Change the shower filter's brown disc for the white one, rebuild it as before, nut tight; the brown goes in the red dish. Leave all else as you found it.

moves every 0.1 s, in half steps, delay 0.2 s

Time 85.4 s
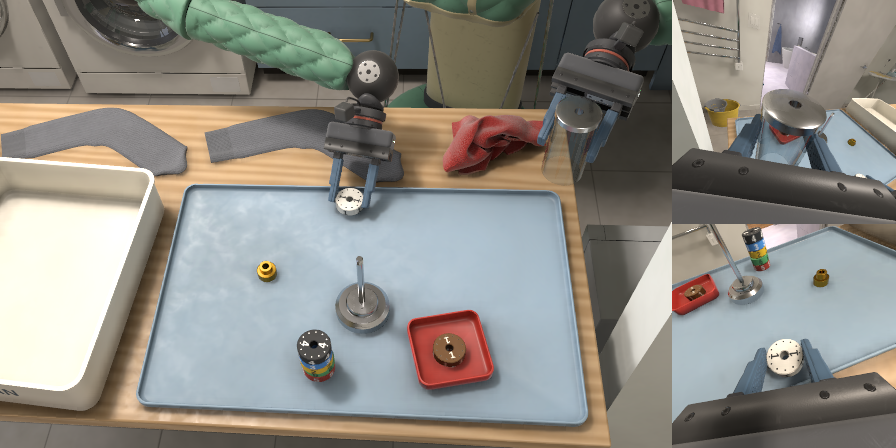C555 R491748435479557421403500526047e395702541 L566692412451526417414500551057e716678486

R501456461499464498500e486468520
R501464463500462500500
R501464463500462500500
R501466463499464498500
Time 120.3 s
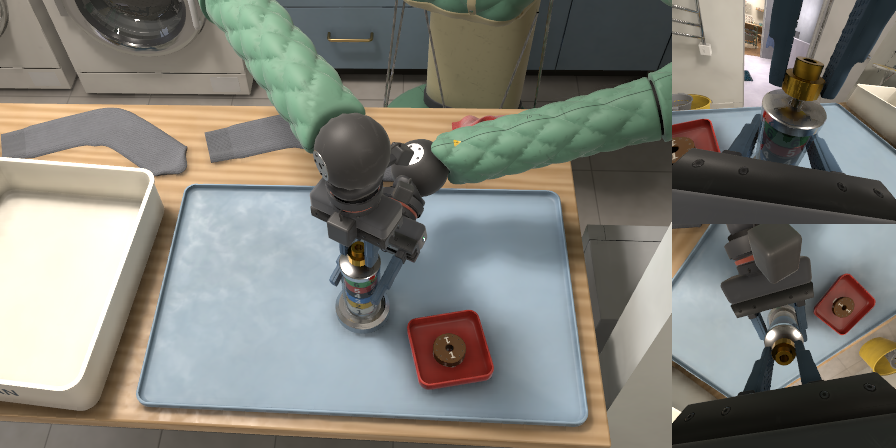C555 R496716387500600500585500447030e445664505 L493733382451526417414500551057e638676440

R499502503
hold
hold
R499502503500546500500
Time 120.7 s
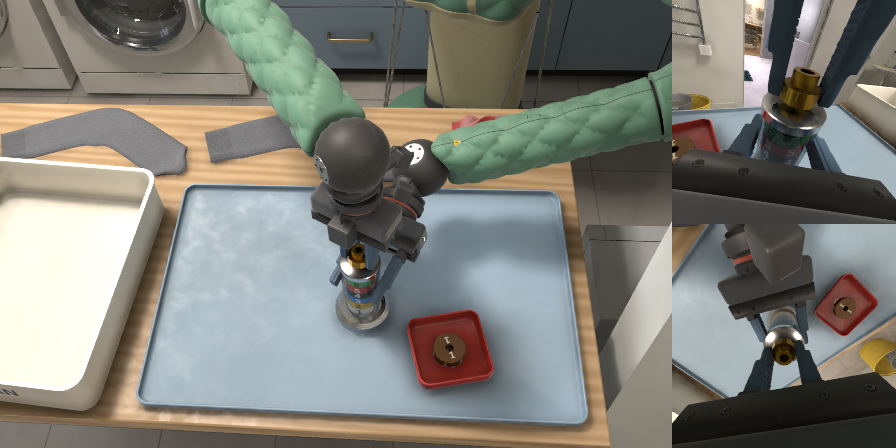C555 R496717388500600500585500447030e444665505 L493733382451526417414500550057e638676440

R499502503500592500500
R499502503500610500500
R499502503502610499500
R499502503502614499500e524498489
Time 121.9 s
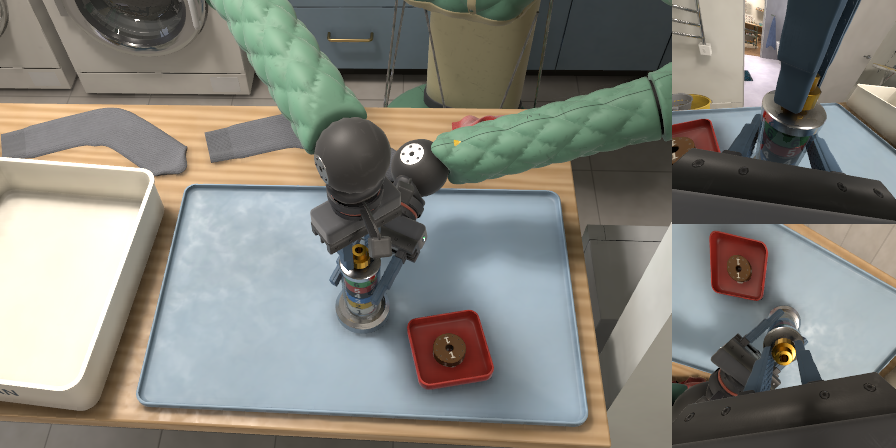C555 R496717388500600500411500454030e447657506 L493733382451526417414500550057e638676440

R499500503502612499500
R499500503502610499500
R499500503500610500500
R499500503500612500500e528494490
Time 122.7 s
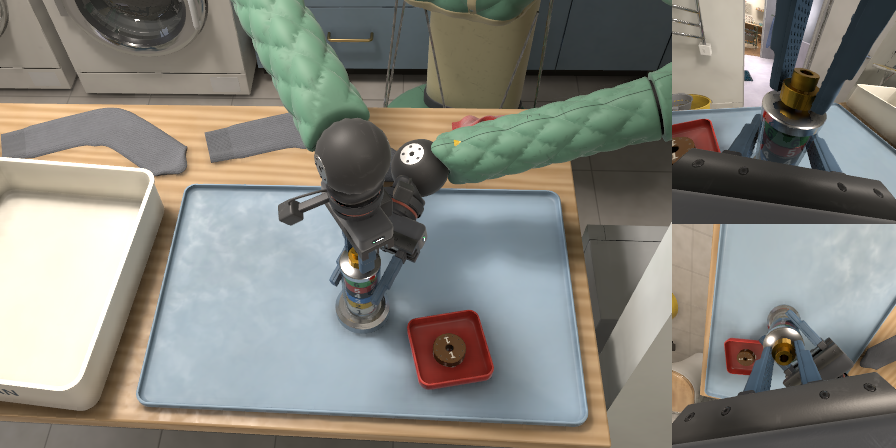C555 R496717388500600500464500593030e452647507 L493733382451526417414500550057e638676440

R499500503500612500500
R499500503500612500500e537496486
R499500503500604500500
R499500503500562500500
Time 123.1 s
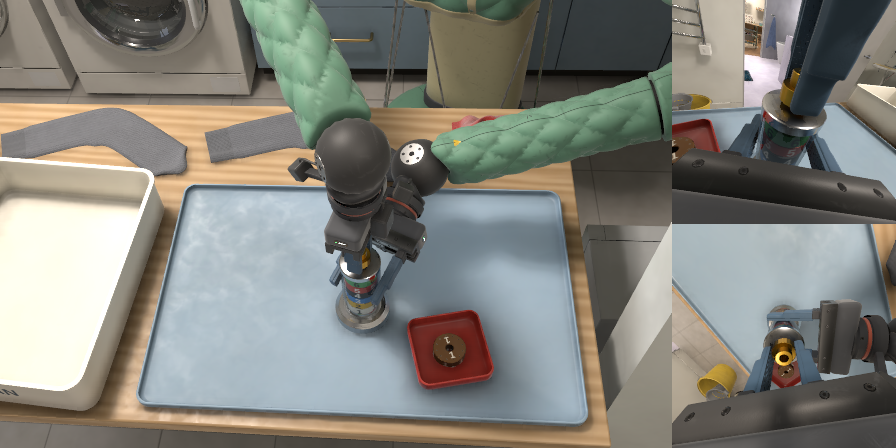C555 R496717388500600500546500589030e456643508 L493733382451526417414500550057e638676440

R499500503500520500500
hold
R497500503500500500500
R499500503500500500516
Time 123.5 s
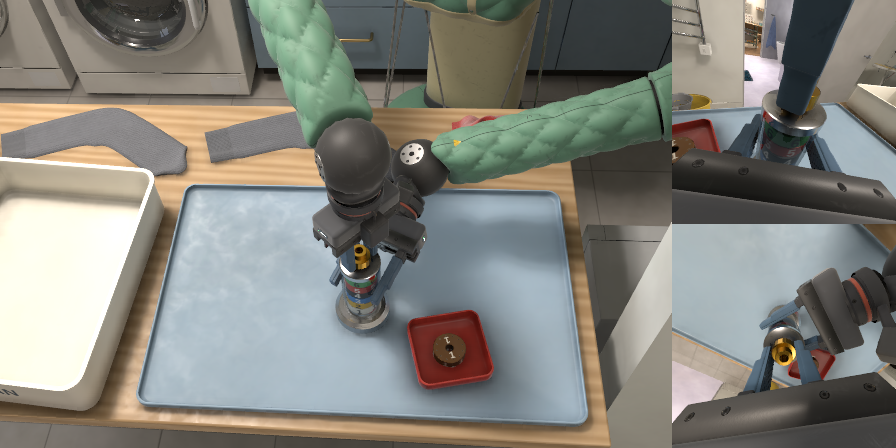C555 R496717388500600500576500565030e459639508 L493733382451526417414500550057e638676440

hold
hold
hold
R498496505500492500500
R498494505500454500500
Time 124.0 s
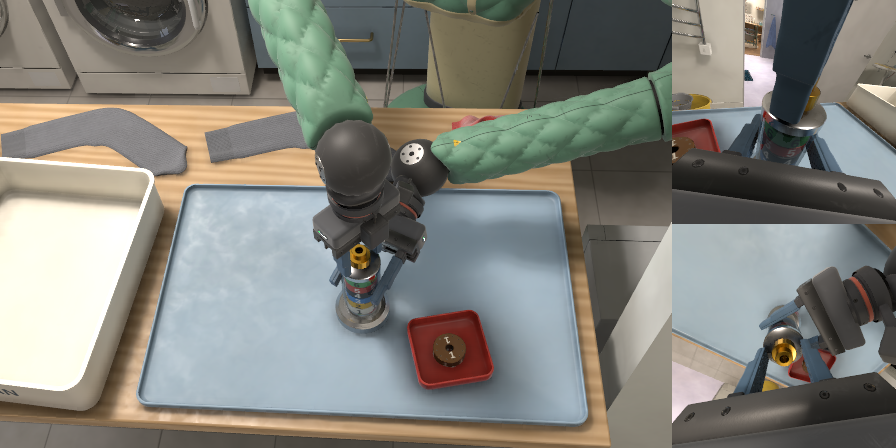C555 R496718387500600500576500565046e459639508 L493733382451526417414500550057e638676440

R499496503500412500500
R499498503500392500500
R499498503500390500500
R500496504500390500500
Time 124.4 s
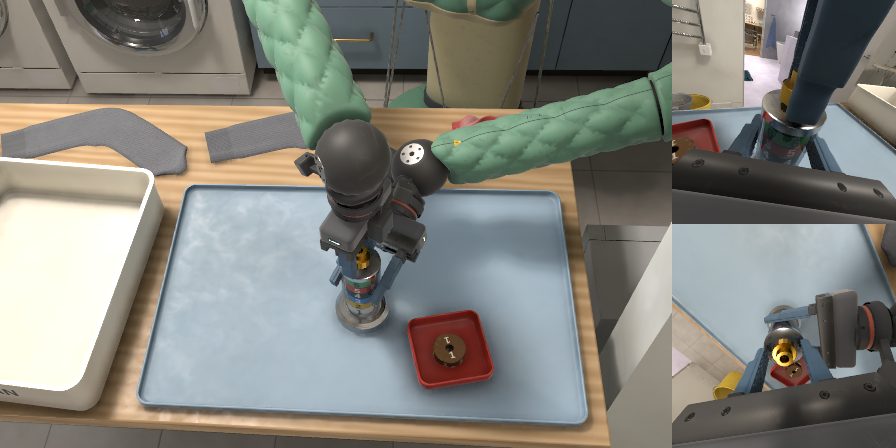C555 R496718387500600500540500592046e457641508 L493733382451526417414500551057e638676440

R499498503500388500500e500542483
R499496503498388501500
R500498504497388499500
R500498504499390498500
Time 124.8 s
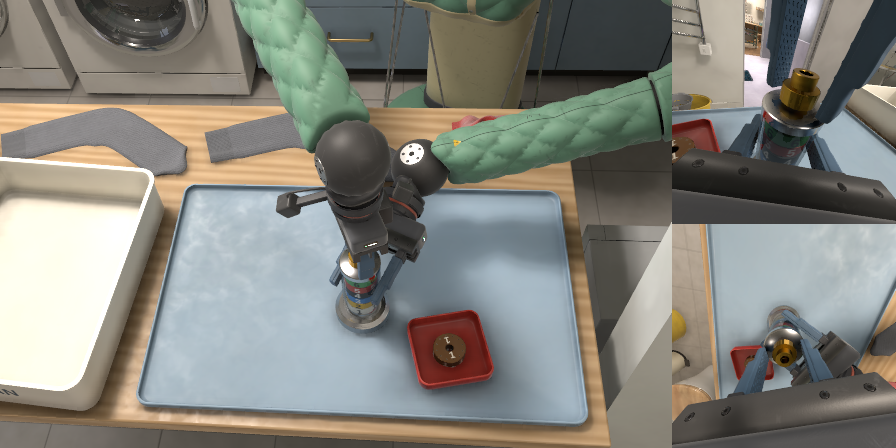C555 R496718387500600500459500591046e453647507 L493733382451526417414500551057e638676440

R499496503500390500500
R499498503500388500500
R499498503500392500500
R500498504500388500500e509534484
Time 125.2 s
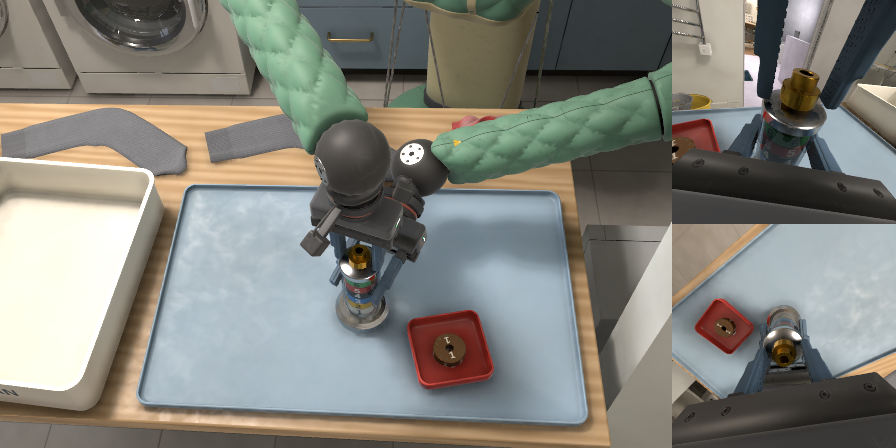C555 R496718387500600500405500531046e450652507 L493733382451526417414500551057e638676440

R500496504498388501500
R499496503498390501500
R499498503500390500500
R499498503500388500500
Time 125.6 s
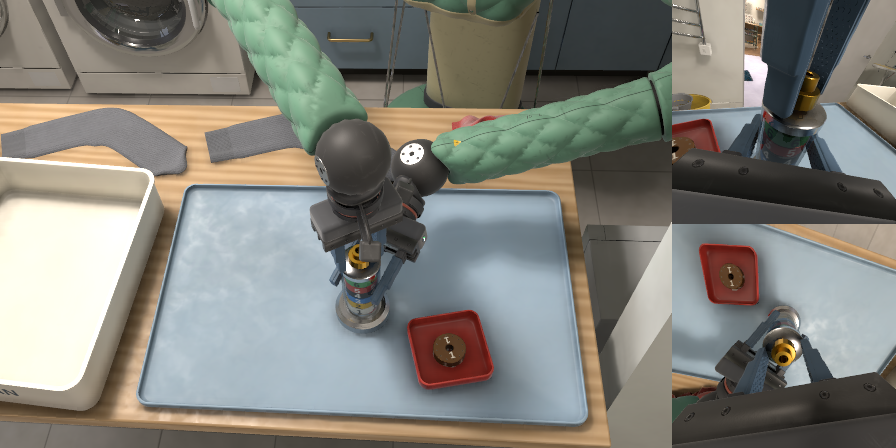C555 R496718388500600500413499450046e448656506 L493733382451526417414500551057e638676440

R499496503500390500500
R500496504500388500500e512530485
R500498504500392500500
R499496503500390500500
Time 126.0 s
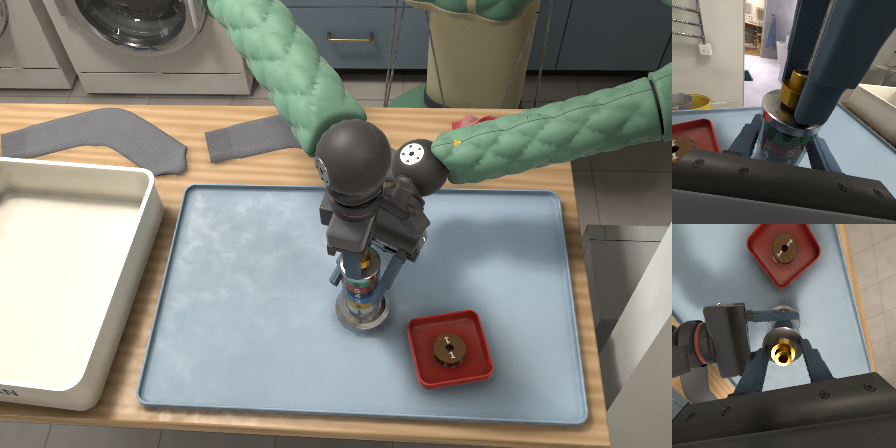C555 R496718387500600500480500402046e446660505 L493733382451526417414500550057e638676440

R499498503500390500500
R499498503500390500500
R500498504500390500500e514526486
R499496503500390500500
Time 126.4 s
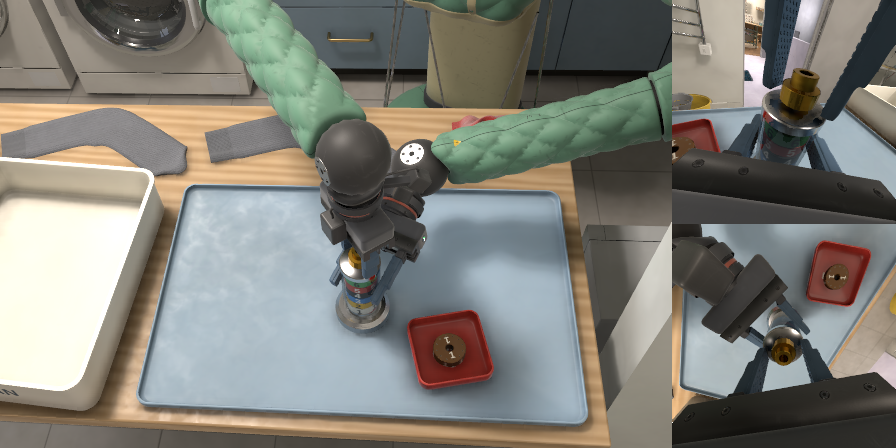C555 R496718387500600500559500419046e445664505 L493733382451526417414500550057e638676440

R499494503500390500500
R501498504500390500500
R500498504500398500500
R499498503500434500500
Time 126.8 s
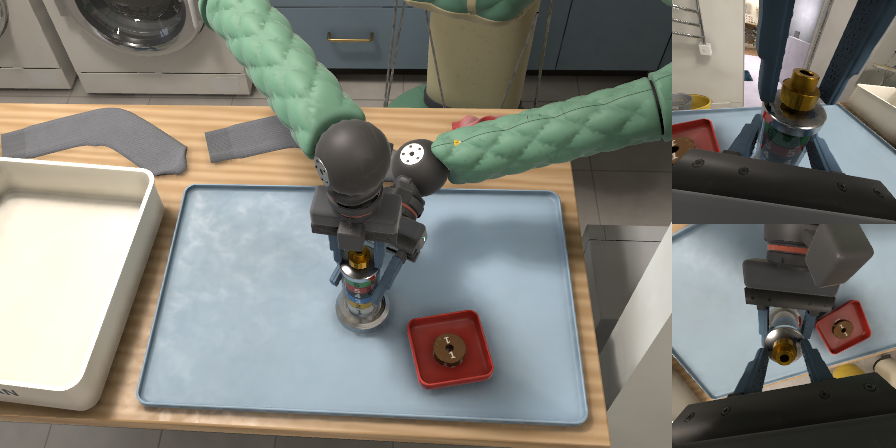C555 R496718387500600500599500489046e444667504 L493733382451526417414500550057e638676440

R499498503500480500500
hold
R500496504500500500460
R499496503500500500460
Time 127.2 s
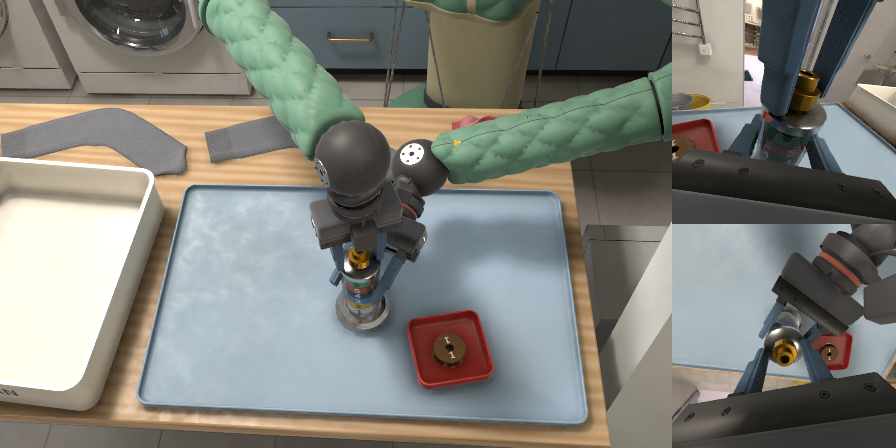C555 R496718387500600500596500529046e444669504 L493733382451526417414500550057e638676440

R499496503500500500460
R499496503500500500490
R499496503499508498490
R499496503500548500490e520502490
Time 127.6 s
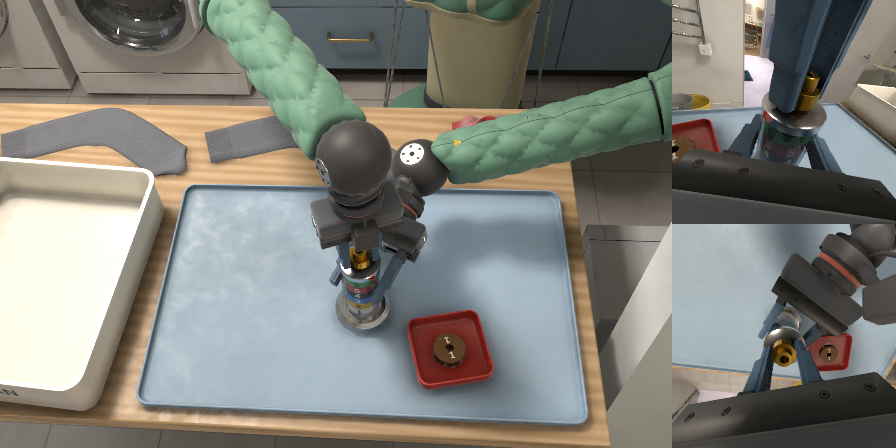C555 R496718388500600500596500529030e444669504 L493733382451526417414500550057e638676440

R499496503500588500500
R499496503500606500500
R499496503500610500500
R499496503500612500500
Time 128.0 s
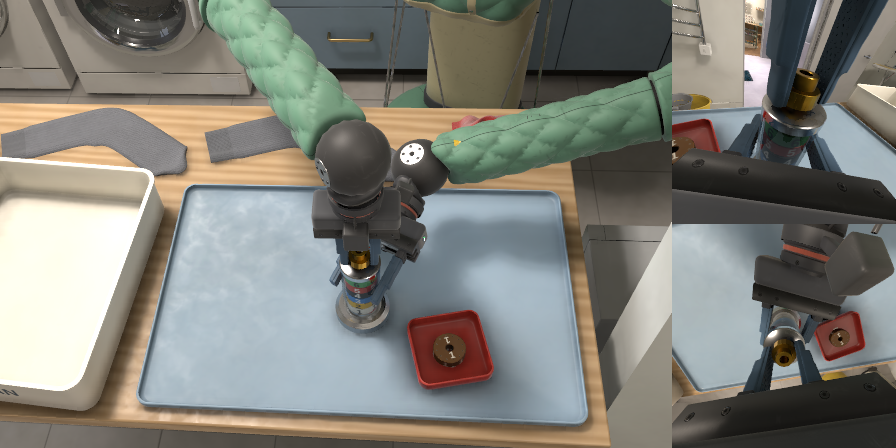C555 R496718388500600500599500485030e444667504 L493733382451526417414500550057e638676440

R499496503500610500500
R499496503500612500500e522496490
R499496503500610500500
R499496503500610500500
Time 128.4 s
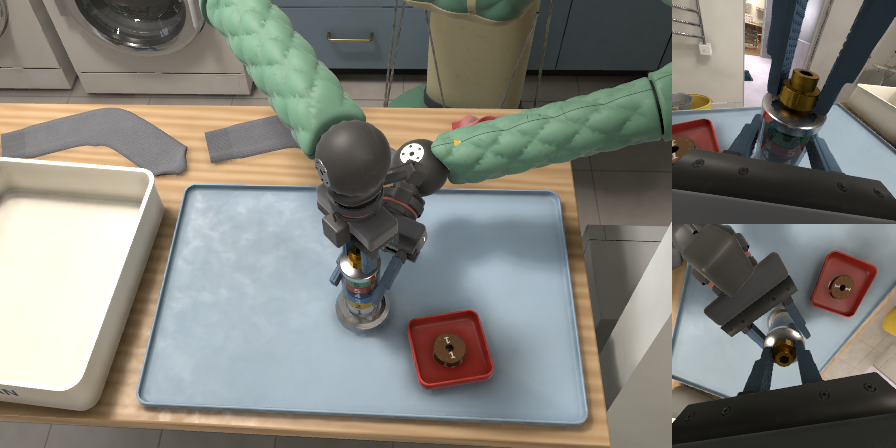C555 R496718388500600500554500416030e445665505 L493733382451526417414500550057e638676440

R499496503500612500500
R499496503500610500500
R499496503500612500500e524496489
R499496503500612500500
